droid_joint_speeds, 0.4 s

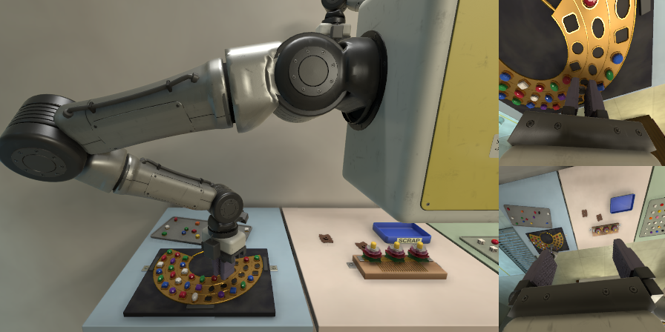R joints 124 4 -99 67 124 -97 63, 525 46 569, 0 0 -100, 0 -100 0, 94. L joints -11 81 -43 136 40 -63 24, 201 365 57, 1 0 -100, -61 -79 -1, 13. Torso joints 420. Camera -340 317 456, 97 -2 -25, -2 -100 1

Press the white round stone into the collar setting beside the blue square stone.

[0.00, 0.00, 0.00, 0.00, 0.00, 0.00, 0.00, 0.00, -0.04, -0.06, -0.04, -0.04, -0.09, 0.02, 0.04, 1.00, 0.000]
